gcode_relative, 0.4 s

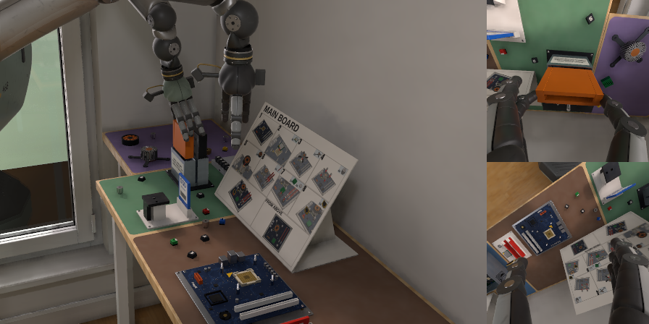R 605 -14 334, 0 0 -100, 0 100 0, 126, tips 0 -75 145, 23 74 147, 0 74 147, -23 74 147. L 465 393 181, 19 9 -98, -42 91 0, 96, tips 0 60 145, 23 -78 145, 0 -54 147, -23 -87 141. Base. Camera 577 -1246 818, 4 91 -42, 100 -2 4

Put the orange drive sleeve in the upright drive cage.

T2 G91 G1 X-0.1 Y-0.2 Z-9.1 A0.0 B0.0 C0.0 S80.5
